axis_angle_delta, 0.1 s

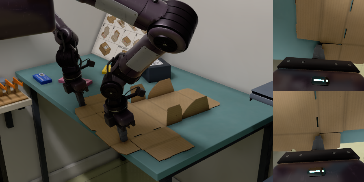R 313 -112 16, 20 10 -97, 1 -99 -10, 0. L 314 197 15, 21 1 -98, 0 -100 0, 0. Base. Camera -220 -1006 635, 50 77 -40, 83 -56 -2

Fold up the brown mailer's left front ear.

right position: 0.2 -0.1 -0.8; rotation: -0.04 -0.99 -0.12 0.2; gripper: 0.0
left position: 0.1 -1.0 1.3; rotation: -0.65 -0.62 0.44 0.2; gripper: 0.1
